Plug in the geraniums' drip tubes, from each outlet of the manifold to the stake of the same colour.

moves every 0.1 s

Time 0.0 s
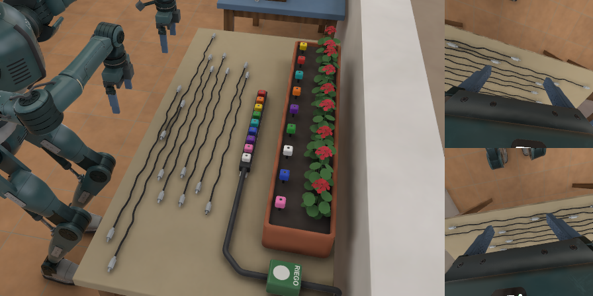C545 R425702505501600500515500599110e396658437 L454702584500600500515500599110e401658637

hold
B503502500
B510507498
B519514496
B528520495
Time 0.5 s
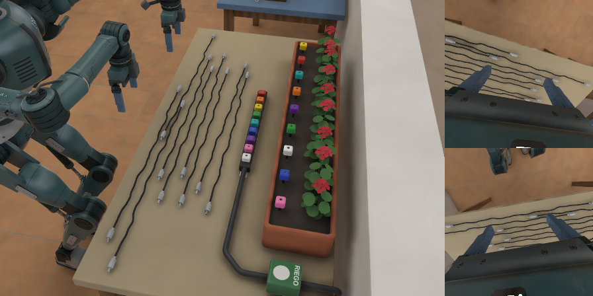C545 R431702508501600500515500599110e399658439 L460702586500600500515500599110e406658638

B536526494
B543530492
B547533491
B548533491
B547533491
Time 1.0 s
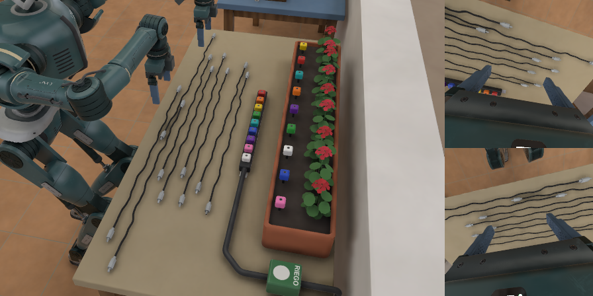C545 R456702517501600500518500598110e422658449 L488702594500600500518500598110e434658648

B545532492
B540529493
B534524494
B526519495
B517512497
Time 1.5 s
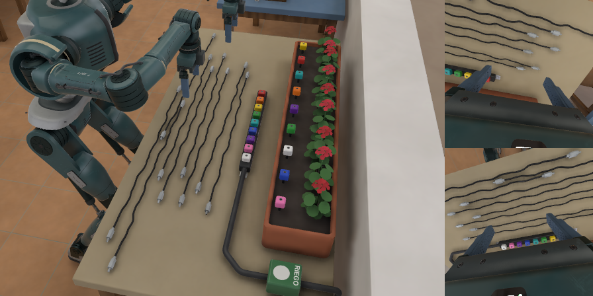C545 R477703524501600500521500598110e442658458 L511702601500600500521500598110e459658656

B508506498
hold
hold
hold
hold
hold
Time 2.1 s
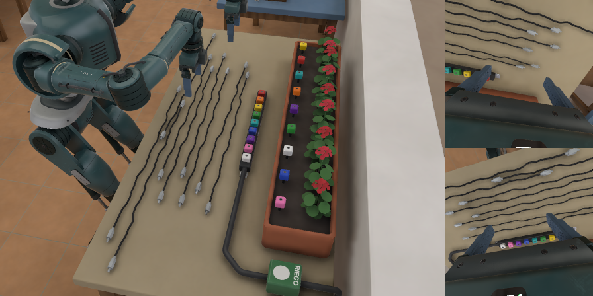C545 R478703525501600500521500598110e444658458 L511702601500600500521500598110e461658657

R500503500e500503500 L500503500e500503500
R500510500e500510500 L500510500e500510500
R500518500e500518500 L500518500e500518500
R500524500e500523500 L500524500e500523500
R500528500e500525500 L500528500e500525501
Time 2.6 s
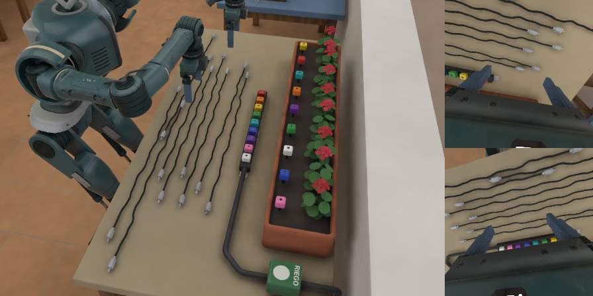C545 R478710525501600500521500598110e444665458 L512709601500600500521500598110e462665657

R500526500e500524500 L500526500e500524500
R500522500e500522500 L500522500e500522500
R500521500e500522500 L500521500e500521500
R500521500e500521500 L500521500e500521500
R500518500e500520500 L500518500e500520500
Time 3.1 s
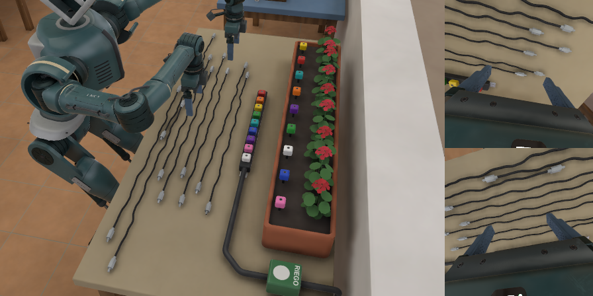C545 R478723525501600500521500598110e444677458 L512722601500600500521500598110e462677657

R500513500e500516501 L500513500e500517499
hold
hold
hold
hold
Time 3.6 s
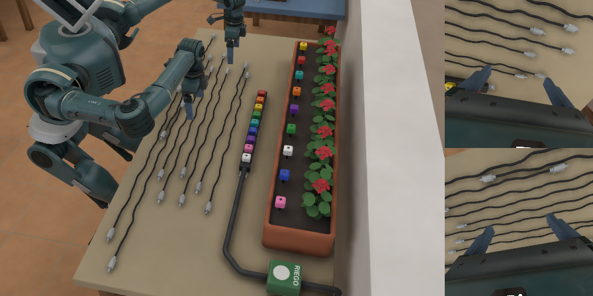C545 R478726525501600500521500598110e444681458 L512725601500600500521500598110e462681657

L500501500
hold
hold
L502501498499499498500
L504502497498497497500
L506503495498495495500
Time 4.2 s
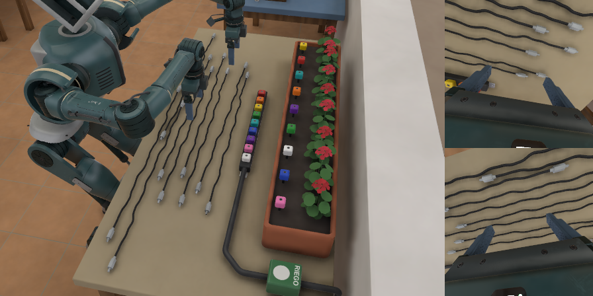C545 R478726525501600500521500598110e444681458 L513726600503600498518501598110e461681657

L507503493497494493500
L509503491495494492500
L511502490494493491500e496501505
L512502488492491490500e496498504
L513501486490490488500e495501506
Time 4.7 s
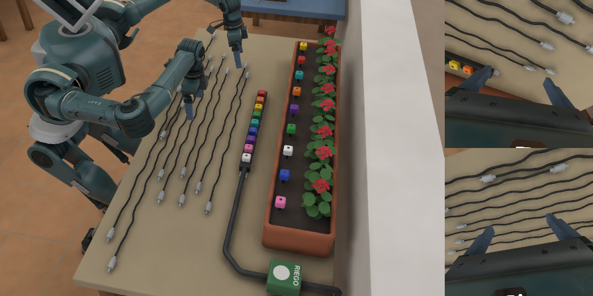C545 R478726525501600500521500598110e444681458 L518727594520597489505510599110e460682659

L513499484489491487500e495502506
L513497481487491487500e495502506
L513494479485493486500e494503507
L514490478484496485500e494501506
L516485477485500483500e494503507
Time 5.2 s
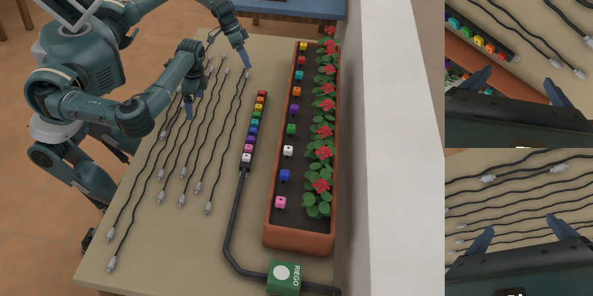C545 R478726525501600500521500598110e444681458 L526724584547583469499535594110e457683663

L518480477487505479500e495504506
L520475478490511475500e496503504
L521469480495517470500e495502505
L520463481501521464500e496502504
L515459481505523459500e497503503
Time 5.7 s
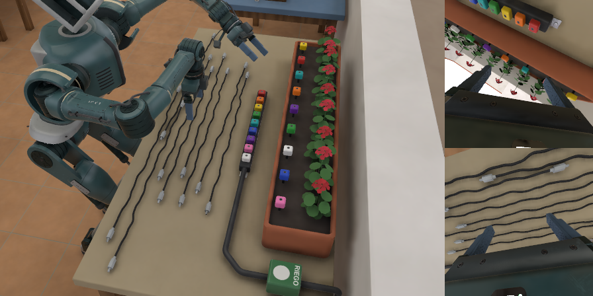C545 R478726525501600500521500598110e444681458 L536708572569546445545532583110e455684665

L508458481508524457500e496504505
L499459481510524455500e497503503
L489462480512524453500
L478468480513525453500
L469475481514525452500
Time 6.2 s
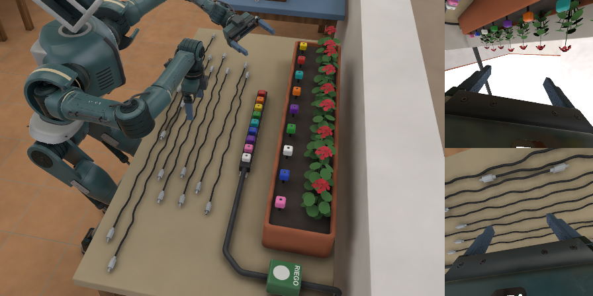C545 R478726525501600500521500598110e444681458 L531688562558504418576460552110e453685667

L461482481515526451500
L454492480516527450500
L449501480517529449500
L447513481518531448500
L448524484519532449500
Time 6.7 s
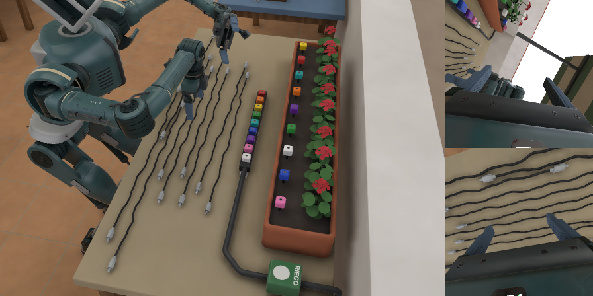C545 R478726525501600500521500598110e444681458 L505689552505502400517401499110e454686666

L454534491520532453500
L460541499521533455500
L470546507521533459500
L480547515522532463500
L489546522524530467500
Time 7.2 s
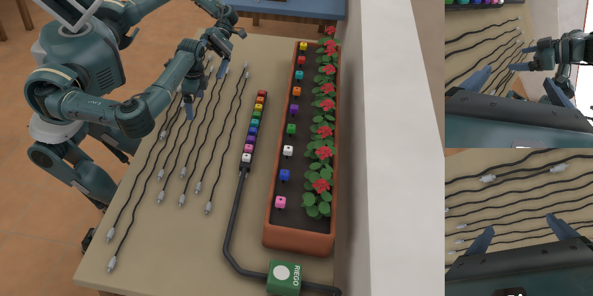C545 R478726525501600500521500598110e444681458 L488712555467551421436426479110e460682660

L499542528525528470500
L507536533525526473500
L514530537525525476500
L519523538526522479500
L522516539526520481500e507490486
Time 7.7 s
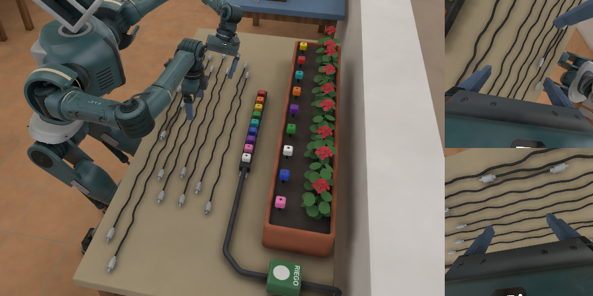C545 R478726525501600500521500598110e444681458 L494728574474592470405471494110e463675652

L524508538525518484500e506493488
L524502537524515486500
L524496534523513487500
L523491532522511489500
L521489528520509491500e503493490
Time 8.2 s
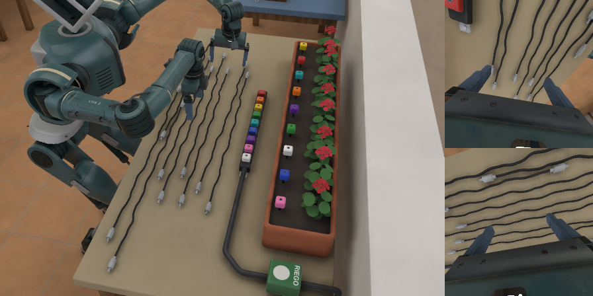C545 R478726525501600500521500598110e444681458 L507727593494598516401492512110e466669646

L518487525518507492500e503496492
L515486521516506493500e502495493
L513486518514505494500e501494494
L510488515512503495500e501496495
L508490511509502496500
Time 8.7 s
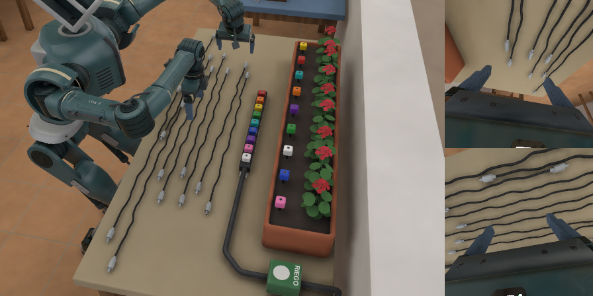C545 R478726525501600500521500598110e444681458 L514720603508591541402499520110e466667643

L506492507506502498500
L503495505504501499500
L501498502
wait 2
L500500500
R500500500500500500460 L500500500500500500460
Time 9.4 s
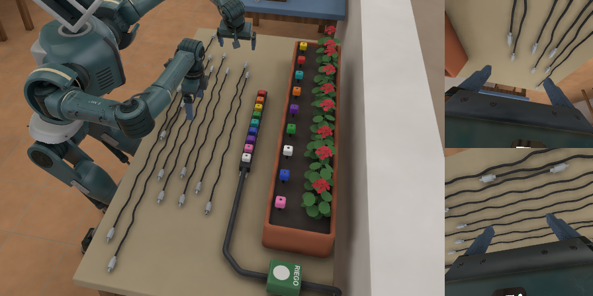C545 R478726525501600500521500598110e444681458 L515718605510589546402500521110e466666642

R501500491499504499460 L501501500501500500460
R504501478497511498460 L503502499501500500460
R505502468495516497460 L504503499500500500500e500496496
R505502465494518497460 L504504499e499494496
R505502465494518497460 L504504499500500500460e500496496
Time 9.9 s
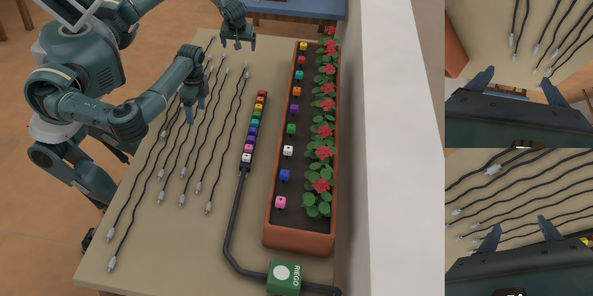C545 R479726513504600493541504591071e440680452 L517719604510588546402500521094e467664640

R506503465495518497460 L504504499500500500460
R505503465495518497460 L504504499500500500460
R505502465494518496500 L504505499500500500460
R505502465494518496500 L504505499500500500460
R506503465495517497500 L504505499500500500464
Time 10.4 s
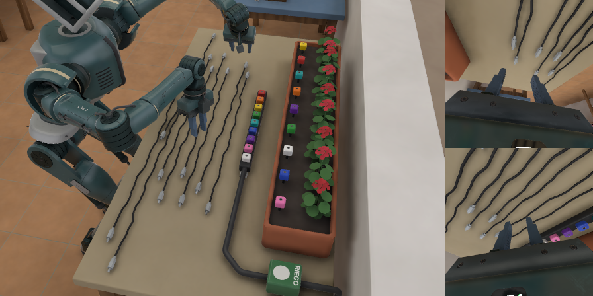C545 R482728494506598482569509572026e433680445 L519721604510588546402500521049e468665638

R506504465495517497500 L504506499
R505504465494518497500 L504507499
R505504466494518497500 L504506500
R505504465494518497500 L504506500
R505505465495518497500 L504507499
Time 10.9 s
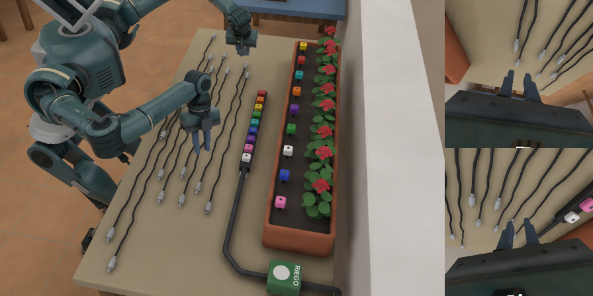C545 R485730475503596471589510544022e429681440 L521724604510588546402500521022e469667637

R505505466495517496500 L504509499
R505505466494517496500 L504509499
R505505465494518497500 L504509499
R506506465495518497500 L504511499
R505507466495517497500 L504512499
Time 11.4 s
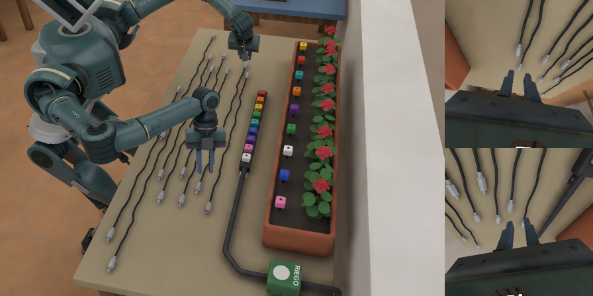C545 R488733456498592462599507511022e426683437 L523730603510588546402500521022e471669636

R505508466494517496500 L504513499
R505509466494518496500 L504515499
R505510469495517497500 L504516499
R504510474495514497500 L504516499
R503507483496510498500 L502512500
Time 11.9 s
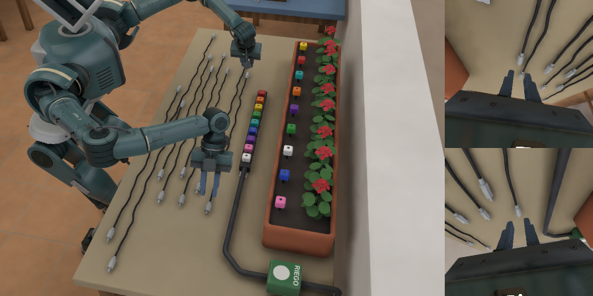C545 R490738439490589455598501480022e426686437 L525738602510588546402500521022e472673634

R501503493
R500500499 L500501500
hold
hold
R499506501 L501507501
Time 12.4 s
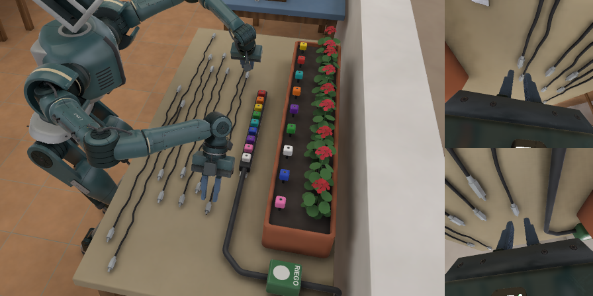C545 R490739438489588454597500476022e426686437 L526739602510588546402500521022e473674634

R497515503501499499500e498501498 L501517501
R496516502e497503497 L502521501
R498507501 L501518500
R499501501500500500500 L501512499
L501506500
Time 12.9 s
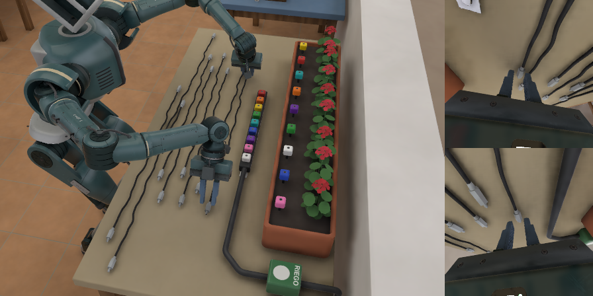C545 R489743438490588454597499477022e426687436 L526747603510588546402500521022e474678633

R500505500 L502502500
R500513500 L503501499
R500516500 L503504499
R500513500 L502508500
R501508500 L501509500
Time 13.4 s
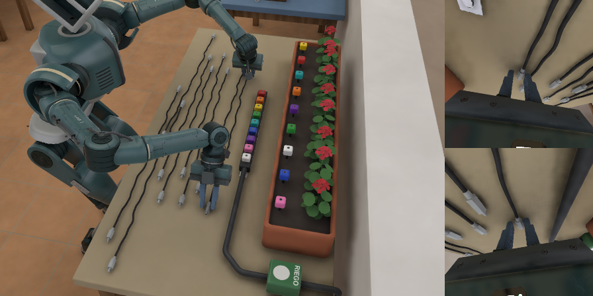C545 R489749438490588454597499477022e426689436 L527748603510588546402499521023e475678632

R501505500 L502509500
hold
R501504500500500500477 L501503500500500500478
hold
hold
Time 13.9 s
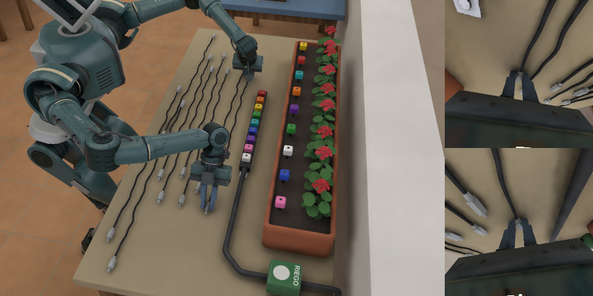C545 R489749439489588454597500477014e426690437 L527750602510588546402500521014e475679632

L500503500500500500500
hold
hold
R502490502502501498500 L500488498496498499500
R504475504503502497500 L501474497492496498500
R505464507505503495500 L502463498488493496500
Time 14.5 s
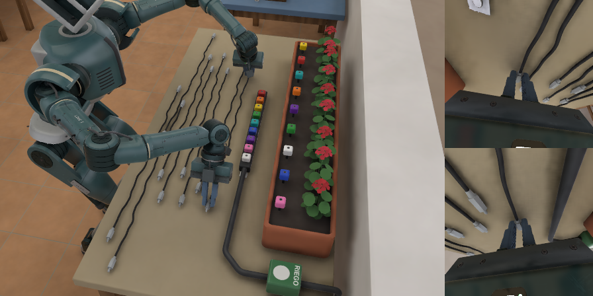C545 R490744439491589456597498475013e426688436 L528745602510590542402503518013e473677635

R506464510508505493500 L503463499485492495500
R508466511509506492500 L506464500484491494500e487486520
R511467513509506491500 L507465501484491495500
R513467515509506491500 L509465503484491495500
R515469517509507491500 L511466504484492494500
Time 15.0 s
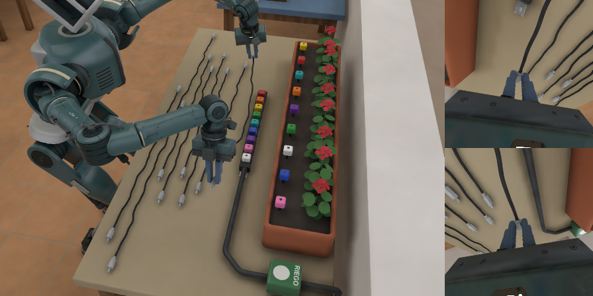C545 R495726446501596471593488465013e424682436 L531726602515598516401515500013e467671645

R516470519509507491500 L513467506484492494500
R518472521509506491500 L514468507484491495500
R520473523509506491500 L516470508484491495500
R521475525510507491500 L517470509484491494500
R523476528510507490500 L519471511483491494500
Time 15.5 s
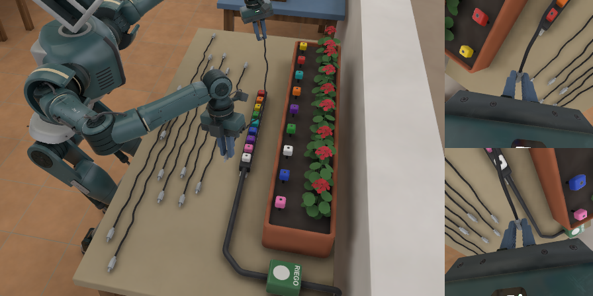C545 R504711457514598487585481451013e429677441 L538709606524597490405522478013e463671652

R524477530510507490500 L520472512483491494500
R526478534511508489500 L521474513484492494500
R526481536512508489500 L521475514485492494500
R526483539512508488500e509496512 L521477514485492495500
R526485542512508488500e508496512 L520479514485492495500
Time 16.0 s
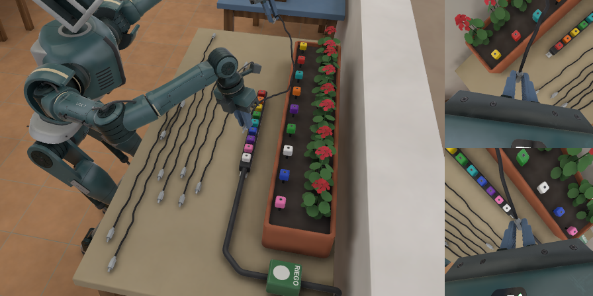C545 R518700476533594504572477435013e435674448 L550695613537587467412521457013e461672654

R524486545512509488500 L519482514486492495500
R522489547513509488500 L518486515488493496500
R519494548513508487500 L516490513490494496500
R517498549513508487500 L515493511491495496500
R514501549512508488500 L513497509492496497500
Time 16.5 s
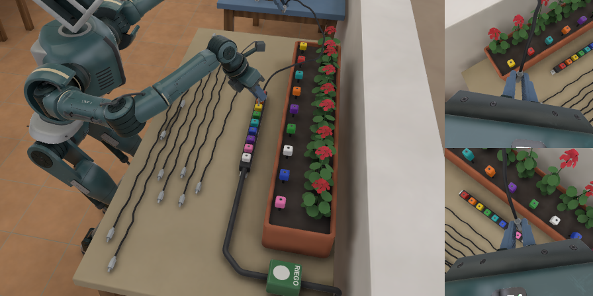C545 R529695501555582517556479419013e440676454 L559688620548575455420517443013e462673654

R511505550512508488500 L512501507493497498500
R509511550513509488500 L512504504494496498500
R506516549513509488500 L513506501493496497500
R503523545513509488500 L516510496491495497500
R501529542513508488500 L519513492489494496500
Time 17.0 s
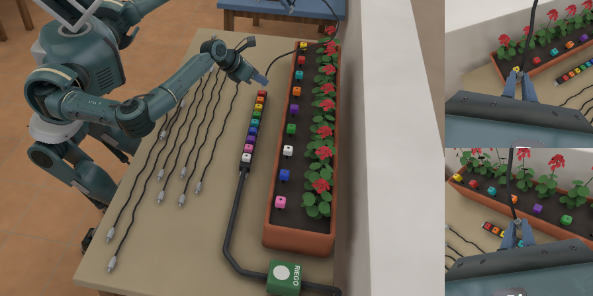C545 R534701527575562523538489408013e445682459 L566691621555566448425511435013e464677653

R499534535512508489500 L521516487487493495500
R497538529511507490500 L522520485485492495500
R497539520508505493500 L521524486487493495500
R498537513 L519526488490495496500
R498531507501501499500 L515525492495497498500
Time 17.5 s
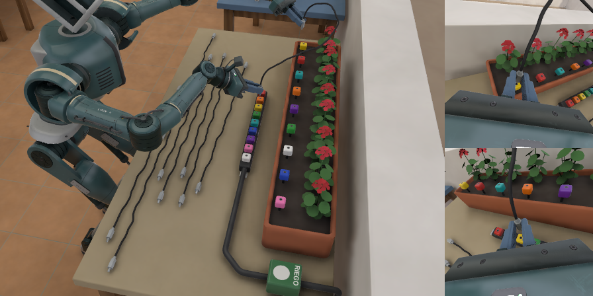C545 R533721541585547524527499404013e448699464 L577702614566548443434501425013e466688652

R499525502e500512502 L511522496
R500514500 L506513498
hold
R500500500
hold
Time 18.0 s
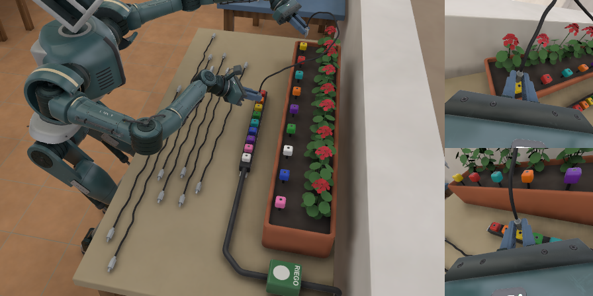C545 R533728542585546524527499404013e448702464 L580708613567547443435500424013e468691649

hold
hold
hold
R500504503500500499500 L498506496
R500508505 L496511492499500500500
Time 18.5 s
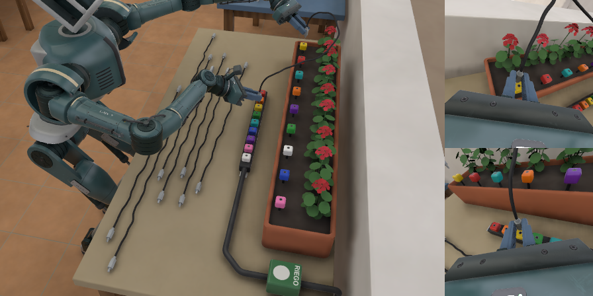C545 R533728542586546524527499404013e448703465 L580709612567547443435500424013e468691650

R500509504 L497512494
R500508501 L499509498e498501502
R500507499 L500506499
R500507499 L500506500
R500509499 L500510500501500501500
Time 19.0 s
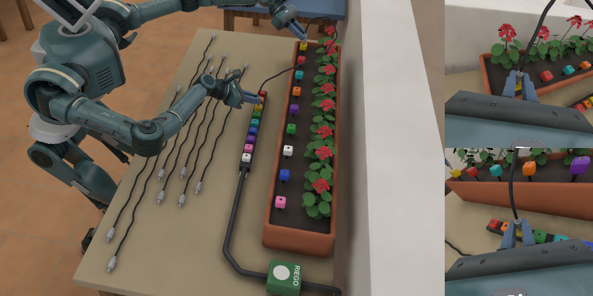C545 R533733543586546524527499404013e448706466 L579714610567547442435500424013e467693651

R500511500500500501500 L500512500
R500511500 L500511500
hold
R500510500
hold
